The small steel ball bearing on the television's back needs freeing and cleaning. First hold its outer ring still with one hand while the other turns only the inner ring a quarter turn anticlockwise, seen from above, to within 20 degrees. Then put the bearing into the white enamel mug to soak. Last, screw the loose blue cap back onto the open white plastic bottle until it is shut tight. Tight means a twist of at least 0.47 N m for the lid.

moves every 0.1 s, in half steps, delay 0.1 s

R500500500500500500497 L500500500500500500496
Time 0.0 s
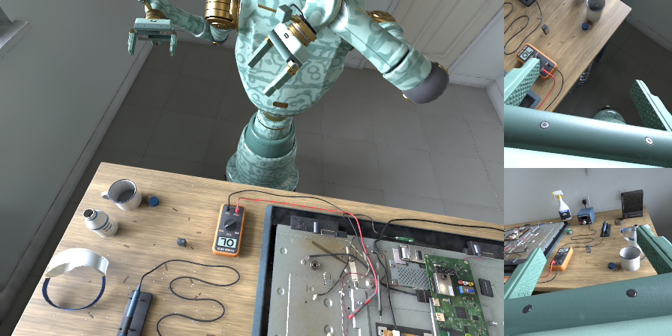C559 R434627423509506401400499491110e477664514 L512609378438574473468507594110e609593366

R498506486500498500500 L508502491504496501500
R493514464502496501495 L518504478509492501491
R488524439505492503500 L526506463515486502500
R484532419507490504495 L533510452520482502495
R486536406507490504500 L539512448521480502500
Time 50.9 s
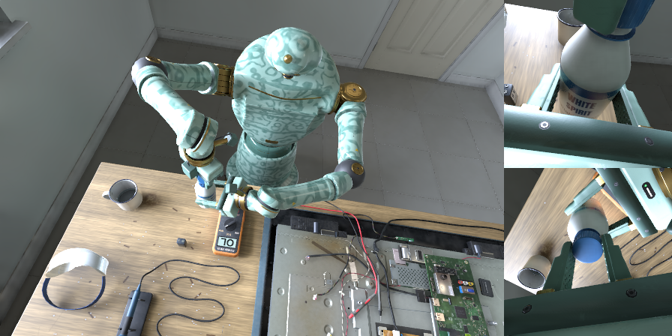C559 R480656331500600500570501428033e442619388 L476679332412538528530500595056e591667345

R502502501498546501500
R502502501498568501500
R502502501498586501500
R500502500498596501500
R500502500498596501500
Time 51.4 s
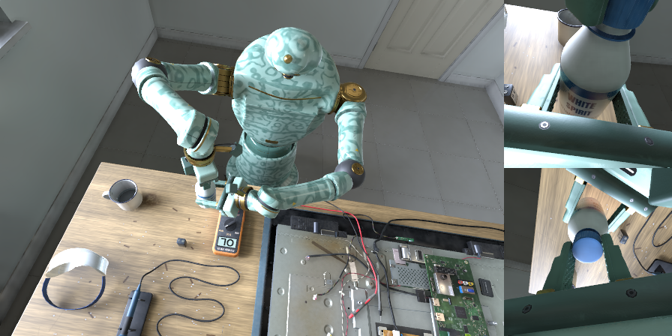C559 R480656331499600501522501402033e442620387 L476679332412537528530500595056e591667345

R500502500496598501500
R502500501496596501500
R502500501496596501500
R500502500496598501500
R500502500496598499500
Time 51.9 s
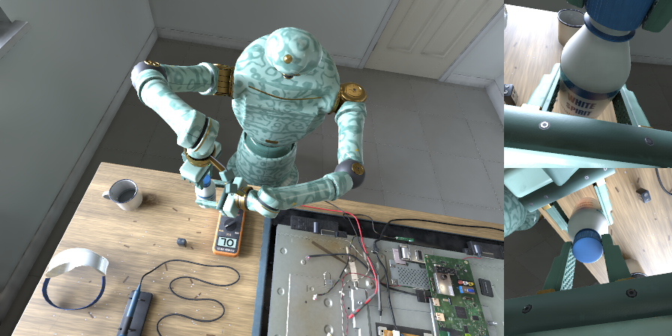C559 R480656331499600501438500421033e441622386 L476679332412537528530500595056e591667345

R500500500496598501500
R500500500496598501500
R502500499498598501500
R499502498498596501500
R500500500496596501500
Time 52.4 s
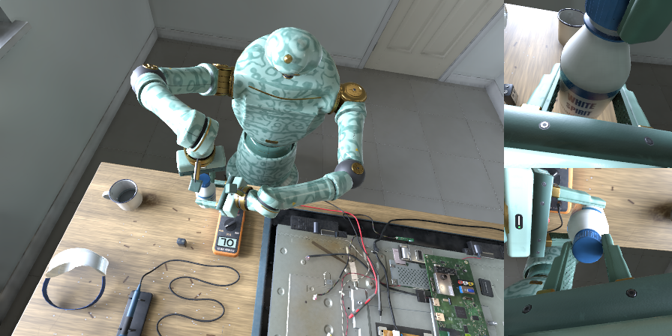C559 R480656331500600501400500490033e441624386 L476679332412538528530499595056e591666345

R500500500496598501500e495518491 L501498504498500501500
R500500500496598501500
R499500498498596501500
R499500498498598501500
R500500500497598503500
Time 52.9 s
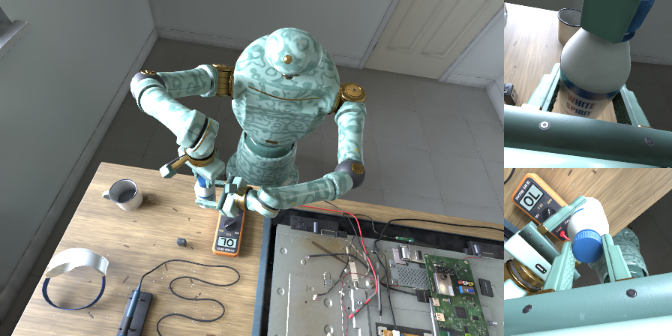C559 R480656331500600501436500577033e440628383 L476679332412538528530499595056e591666345

R500500500497596503500
R500500500496598501500
R500498500498596501500
R498498501498586501500 L501498502
R500498500498574501500e499504498
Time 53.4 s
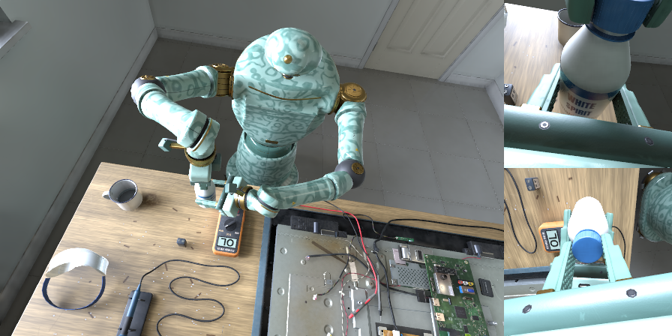C559 R480656331500600501518500598033e440631382 L476679333412538528530499595056e591666345

R500498500498560501500e501496502
R500498500498546501500
R500500500498528501500
hold
hold
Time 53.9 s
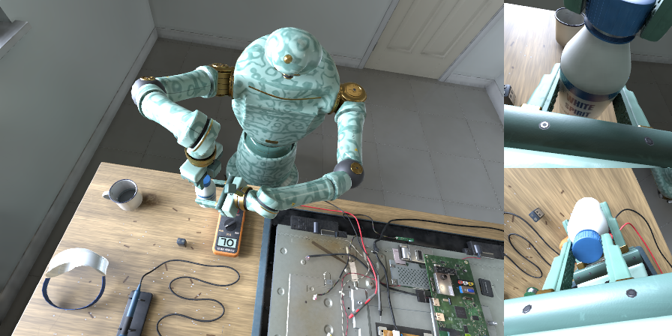C559 R481656331499600500554500584033e440631382 L476679333412538530532499595056e590667346

L502498499498496501529
hold
hold
R501496502
L502498499498498501505
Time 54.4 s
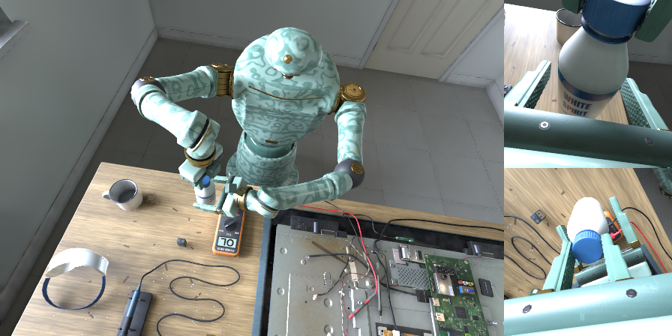C559 R480656331499600500556500583033e440631382 L476679333412538529531499595085e591666345

L518490497
L535480491500500500508
L554470484
R496496501 L566464482500500500508
R477496499 L567462481
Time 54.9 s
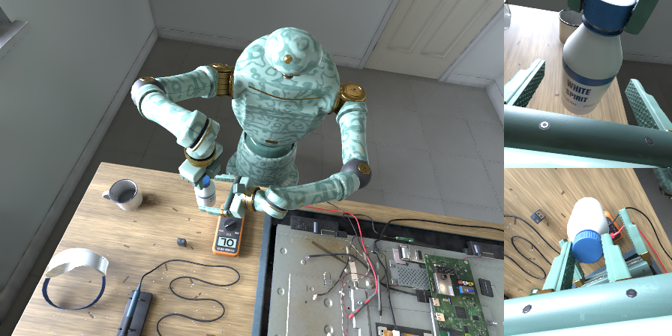C559 R480656331500600500555500583033e440631382 L484675330412538528530500595106e600664344

R453494496 L566462482500500500504
R427494493 L550470487
R415492490 L535480491
R415494490 L517488495
R426496491 L506494498
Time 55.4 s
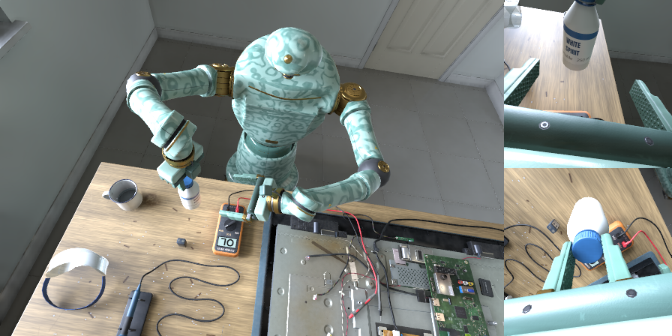C559 R464655328500600500555500583033e434630388 L498667326412538528530500595110e609662345

R426500491 L501498502
R422502492
R424504492
R429504493501500502500
R431506492
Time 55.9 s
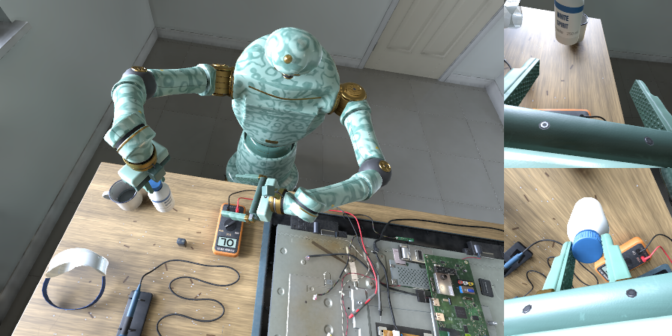C559 R444656326500600500555500583033e431630391 L498667326412538528530500595110e609662345

R431508492
R429512493
R429514493
R433514493
R438516494
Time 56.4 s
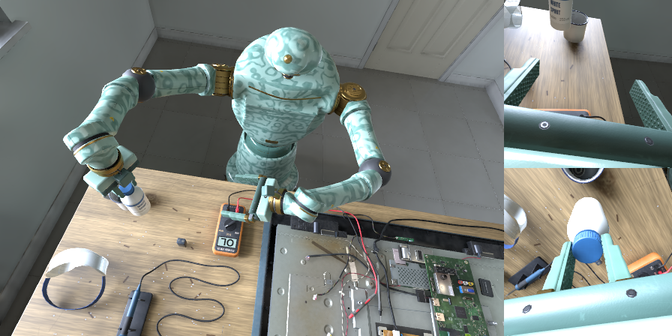C559 R426660323500600500555500583033e430632390 L498667326412538528530500595110e609662345

R439520494
R438524494
R442530495
R446536494502500501500
R455540495
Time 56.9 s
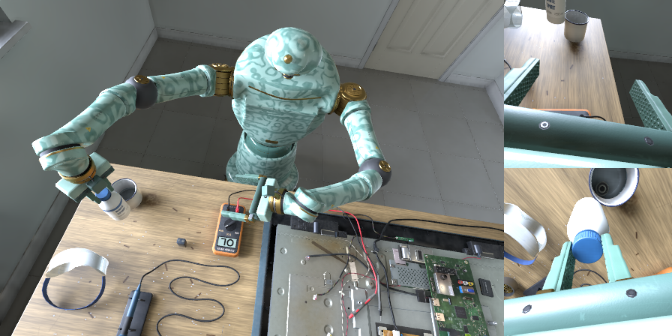C559 R411666321500600500555500583033e432635386 L498667326412538528530500595110e609662345

R465544496
R475546499
R485544500498500501500
R494534502
R501522502
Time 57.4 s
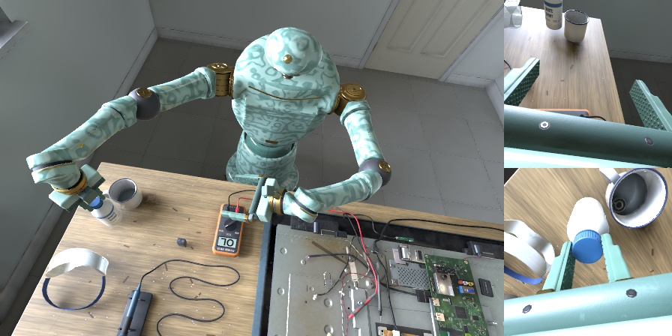C559 R402679320500600500555500583033e432642383 L498667326412538528530500595110e609662345

R502510501
hold
hold
hold
hold
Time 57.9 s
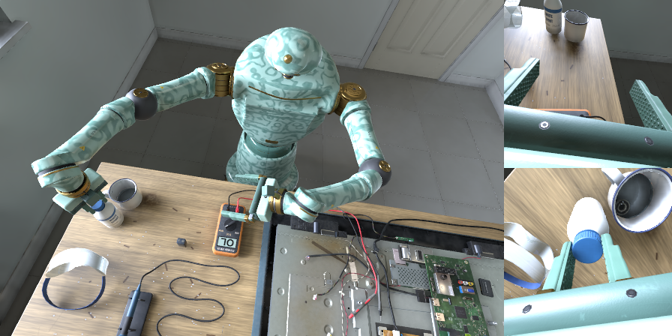C559 R402682320500600500555500583033e430644384 L498667326412538528530500595110e609662345

hold
R501498502500500500528
hold
hold
hold
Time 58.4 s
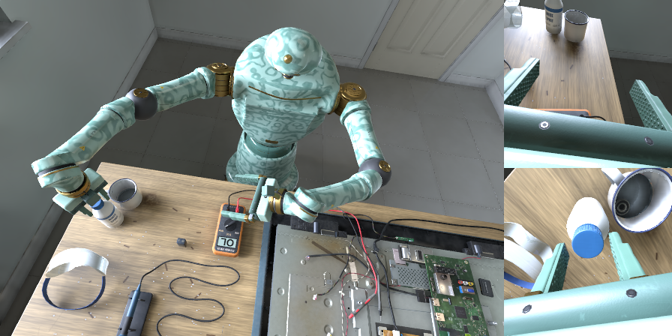C559 R402682320500600500555500583061e430644384 L498667326412538528530500595110e609662345

R501494502
R501474504
R504456505498500501508
R514458517495500504500
R521468527490500507500
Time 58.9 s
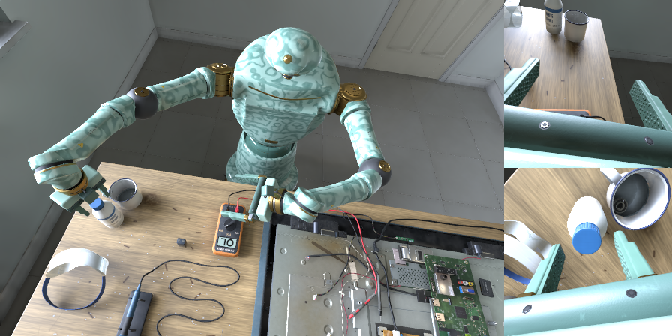C559 R403676320499600499555501583069e429640387 L498667326412538528530500595110e609662345

R521474535488500508500
R529474541486500509508 L501498502
R539472553481500512500
R540472557479500513504
R534476548482498510500
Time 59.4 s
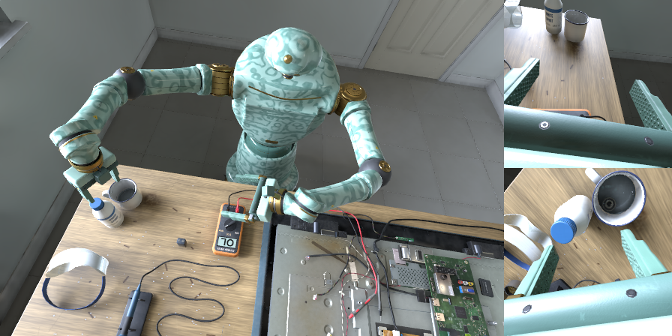C559 R410669331489598485555518582081e414641409 L498667325412538528530500595110e609662345

R522486531489498505500
R510494514496500501500
R504498505
hold
hold
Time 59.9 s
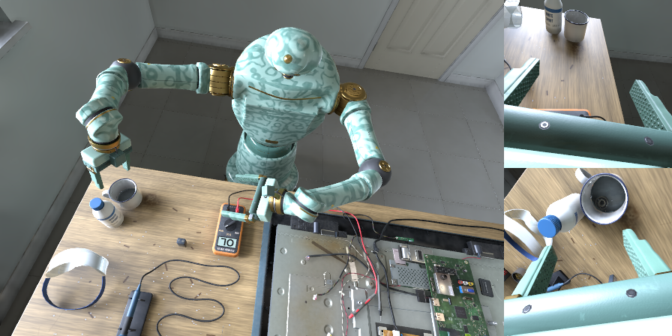C559 R414667337485597479554526580081e412642414 L498667326412538528530500595110e609662345

hold
hold
hold
hold
hold
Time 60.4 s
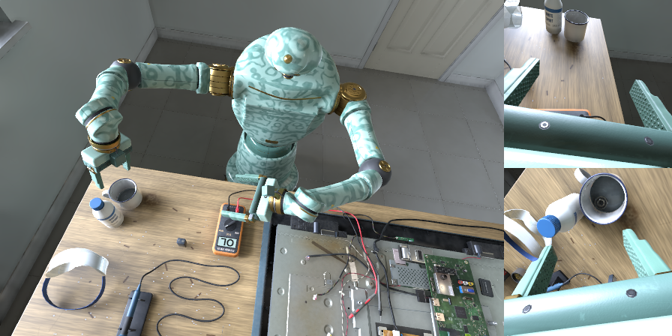C559 R414667337485597479554526580081e412642414 L498667326412538528530500595110e609662345

hold
hold
hold
hold
hold
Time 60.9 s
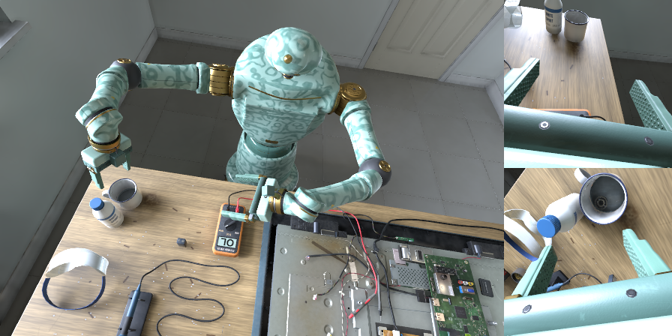C559 R414667337485597479554526580081e412642414 L498667326412538528530500595110e609662345

hold
hold
hold
hold
hold
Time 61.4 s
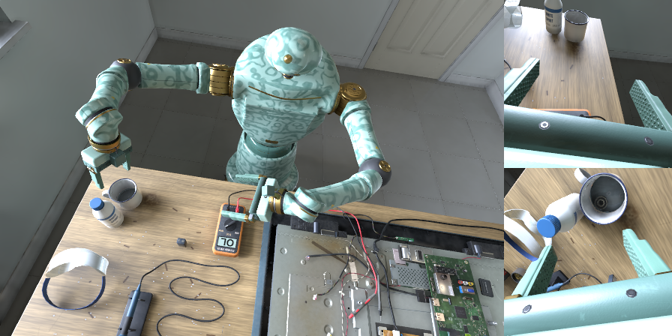C559 R414667337485597479554526580081e412642414 L498667326412538528530500595110e609662345

hold
hold
hold
hold
hold
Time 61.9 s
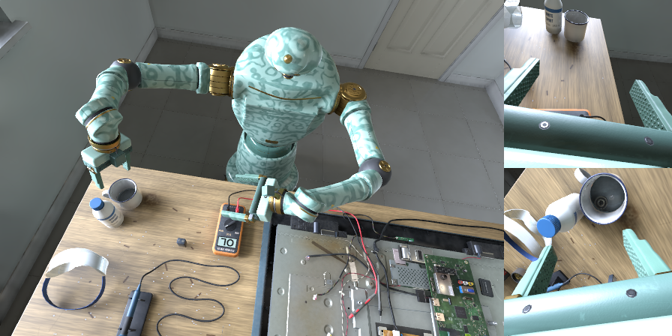C559 R414667337485597479554526580081e412642414 L498667326412538528530500595110e609662345

hold
hold
hold
hold
hold
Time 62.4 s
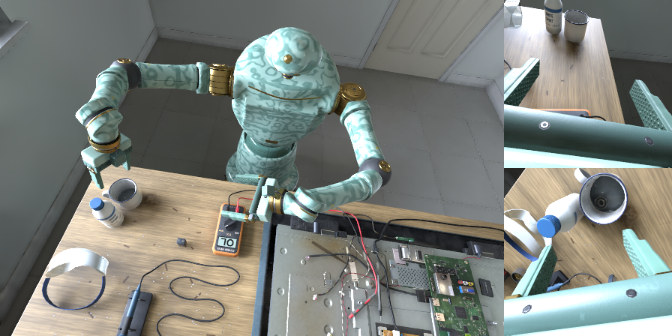C559 R414667337485597479554526580081e412642414 L498667326412538528530500595110e609662345

hold
hold
hold
hold
hold
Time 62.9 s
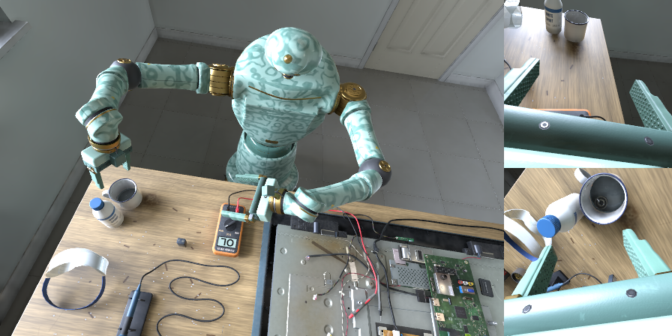C559 R414667337485597479554526580081e412642414 L498667326412538528530500595110e609662345

hold
hold
hold
hold
hold
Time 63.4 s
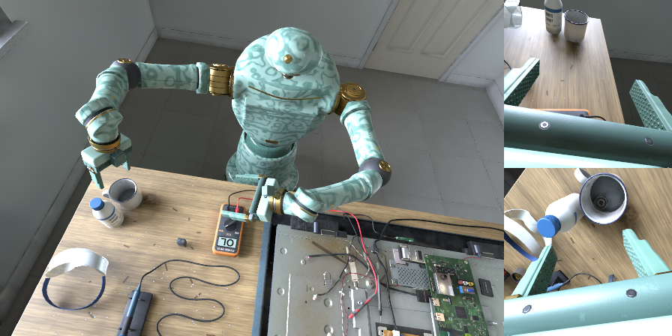C559 R414667337485597479554526580081e412642414 L498667326412538528530500595110e609662345

hold
hold
hold
hold
hold
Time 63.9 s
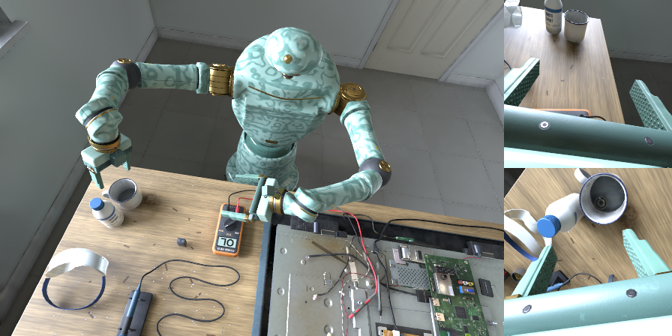C559 R414667337485597479554526580081e412642414 L498667326412538528530500595110e609662345

hold
hold
hold
hold
hold
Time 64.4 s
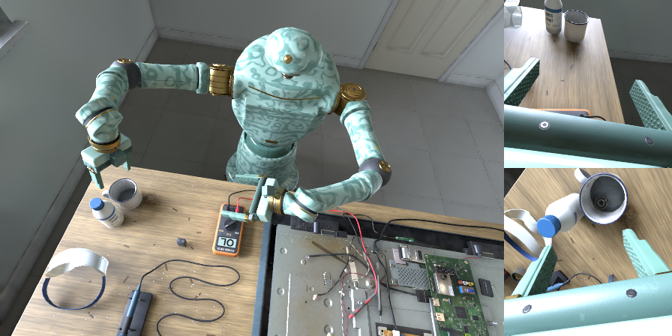C559 R414667337485597479554526580081e412642414 L498667326412538528530500595110e609662345

hold
hold
hold
hold
hold
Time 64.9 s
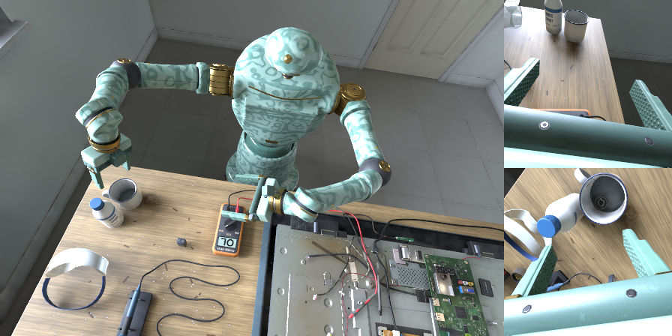C559 R414667337485597479554526580081e412642414 L498667326412538528530500595110e609662345

hold
hold
hold
hold
hold
